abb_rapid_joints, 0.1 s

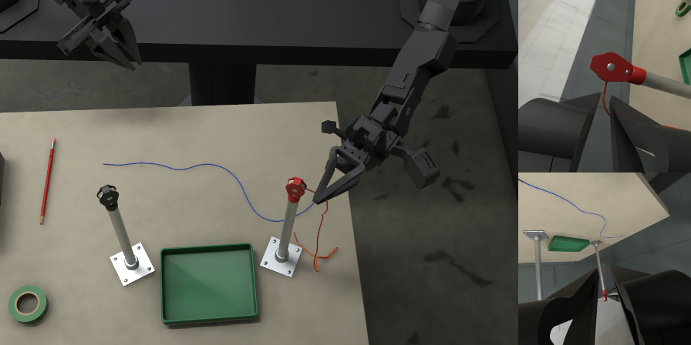R joints 51 -10 138 1 -10 -4, 327 -143 184, 56 68 -48, -79 61 -5, 14. L joints 26 22 90 143 20 -53, 621 152 285, 79 -61 -10, -11 3 -99, 12. Camera 1031 22 1178, -45 4 -89, 1 100 4
T_ROB_R: MoveAbsJ [50.8,-10.0,138.1,1.1,-9.7,-4.4], vmax, fine, tool0;
T_ROB_R: g_MoveTo 13.7;
T_ROB_L: MoveAbsJ [25.9,21.7,90.0,142.7,19.5,-53.1], vmax, fine, tool0;
T_ROB_L: g_MoveTo 12.0;

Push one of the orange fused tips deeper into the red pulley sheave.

T_ROB_L: MoveAbsJ [25.9,21.7,90.0,141.8,19.2,-51.9], vmax, fine, tool0;
